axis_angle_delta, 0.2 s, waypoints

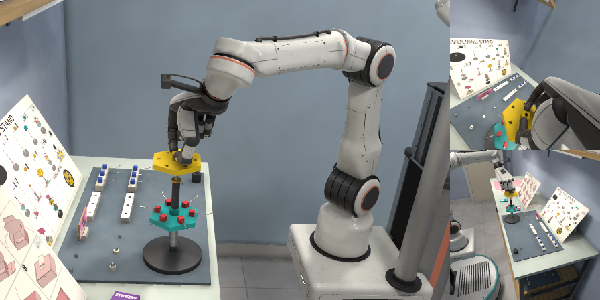R 535 140 271, 14 2 -99, 26 -97 2, 8, tips 24 45 154, 25 84 157, 9 64 89, -14 61 80, -31 59 72. Base. Camera 543 1111 721, -11 -91 -40, -99 8 9

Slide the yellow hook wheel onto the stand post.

position: -0.1 0.0 -0.5; rotation: 0.28 -0.89 0.37 0.3; gripper: 0.0; thumb: 0.1 1.0 -0.4; index: 0.2 -1.0 -0.5; middle: 0.0 0.0 0.0; ring: 0.0 0.0 0.0; little: 0.1 0.0 0.0
base: 0.0 0.0 0.0
